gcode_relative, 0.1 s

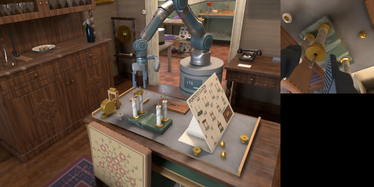R 640 -128 231, 22 20 -95, -65 76 1, 46. Base. Camera 1615 580 796, -71 -54 -45, -58 81 -6

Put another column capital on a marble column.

G91 G1 X-15.9 Y-11.1 Z-1.6 A0.6 B0.4 C0.8 S52.1
